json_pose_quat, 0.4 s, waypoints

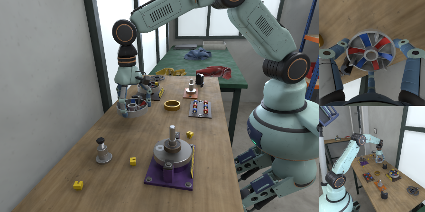R 555 126 80, 0 1 -100, 96 29 1, 105, tips 0 -63 148, 53 29 147, -51 27 147. Base. Camera 432 759 388, 3 -90 -44, -100 -2 -3
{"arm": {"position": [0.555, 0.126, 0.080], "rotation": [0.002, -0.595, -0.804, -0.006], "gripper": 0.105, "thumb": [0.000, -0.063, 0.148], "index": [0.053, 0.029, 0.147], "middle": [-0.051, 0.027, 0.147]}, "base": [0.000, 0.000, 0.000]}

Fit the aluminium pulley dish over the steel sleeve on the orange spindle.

{"arm": {"position": [0.491, 0.053, 0.137], "rotation": [0.001, -0.723, -0.691, -0.004], "gripper": 0.090, "thumb": [0.000, -0.049, 0.148], "index": [0.029, 0.017, 0.146], "middle": [-0.030, 0.018, 0.146]}, "base": [0.000, 0.000, 0.001]}
